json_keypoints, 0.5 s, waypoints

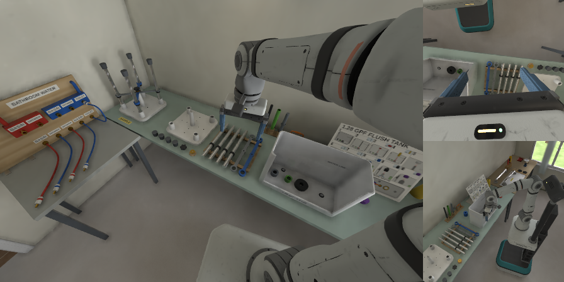R 377 205 488, 0 0 -100, 0 100 0, 110. Base. Head 19 48. Camera -3 176 845, 64 22 -74, 32 -95 0
{"arm": {"points": [376.7, 204.7, 608.3, 376.7, 139.5, 488.4, 376.8, 269.5, 488.2]}, "base": [0.0, 0.0, 0.000], "head": [0.327, 0.831]}

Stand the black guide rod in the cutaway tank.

{"arm": {"points": [377.5, 204.7, 608.0, 377.4, 139.5, 488.1, 377.4, 269.5, 488.0]}, "base": [112.3, -5.5, -0.121]}
